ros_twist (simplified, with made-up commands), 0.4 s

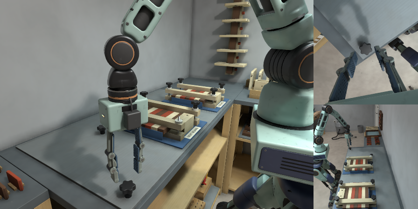R 381 244 94, 1 0 -100, -52 -85 0, 50. Base. Camera 147 590 401, 38 -87 -32, -92 -40 0

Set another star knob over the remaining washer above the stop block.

twist: {linear: {x: -0.002, y: 0.001, z: -0.095}, angular: {x: 0.00, y: 0.02, z: -0.02}}
gripper: {position: 0.053}
cmd_vel: {linear: {x: 0.000, y: 0.000}, angular: {z: 0.000}}
